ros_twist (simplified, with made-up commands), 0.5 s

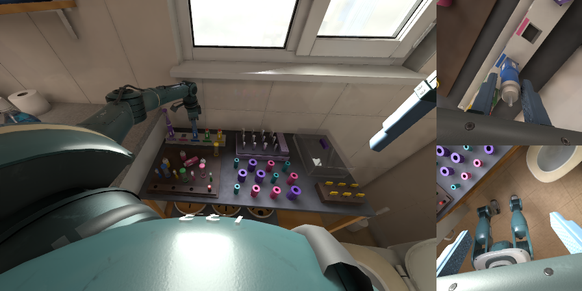R 328 -129 468, 0 0 -100, 0 -100 0, 110. L 554 483 101, 0 1 -100, 68 74 1, 34. Base. Head 32 47. Camera 97 42 604, 58 36 -73, 53 -85 0

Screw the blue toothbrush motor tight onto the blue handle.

right_twist: {linear: {x: 0.000, y: 0.000, z: 0.000}, angular: {x: 0.00, y: 0.00, z: 0.00}}
right_gripper: {position: 0.110}
left_twist: {linear: {x: 0.000, y: 0.000, z: 0.000}, angular: {x: 0.00, y: 0.00, z: 0.25}}
left_gripper: {position: 0.021}
cmd_vel: {linear: {x: 0.000, y: 0.000}, angular: {z: 0.000}}
head: {pan: 0.00, tilt: 0.00}
